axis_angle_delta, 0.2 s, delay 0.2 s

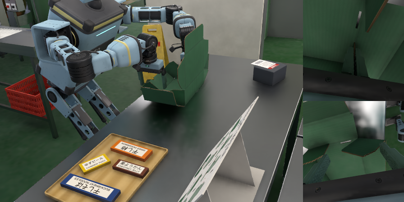R 487 -133 92, 0 11 -99, -100 2 0, 107. L 571 123 49, 6 0 -100, 2 100 0, 2. Base. Camera 1111 -1265 710, -43 76 -48, 89 45 -8

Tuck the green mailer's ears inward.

right position: 4.2 0.2 0.2; rotation: -0.61 0.78 0.14 0.1
left position: 0.0 0.1 -0.7; rotation: 0.15 0.98 0.10 0.9; gripper: 0.0
base: 0.0 0.0 0.0
